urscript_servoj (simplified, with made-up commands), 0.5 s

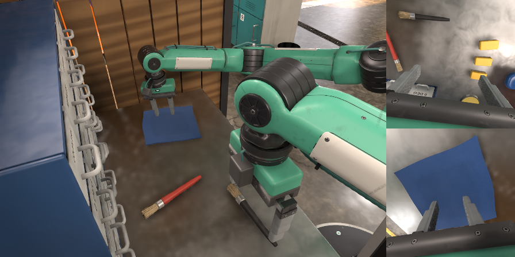R joints 59 61 -42 69 71 -109 -66, 600 -607 69, -11 4 -99, 91 -40 -11, 46. L joints 110 10 -90 75 -72 98 -113, 611 -28 283, 0 0 -100, 0 100 0, 110. Torso joints 618. Camera 796 188 673, -27 -71 -65, -92 38 -3
right: servoj([1.0302, 1.0577, -0.7312, 1.2052, 1.2308, -1.9030, -1.1538])
right: rq_move(147)
left: servoj([1.9190, 0.1796, -1.5670, 1.3174, -1.2564, 1.7168, -1.9796])
left: rq_move(0)
set_torso([0.618])

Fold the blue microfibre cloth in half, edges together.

right: servoj([1.2730, 0.8412, -0.8440, 0.7531, 1.0703, -1.8725, -1.5648])
left: servoj([1.9202, 0.1788, -1.5661, 1.3193, -1.2550, 1.7178, -1.9770])
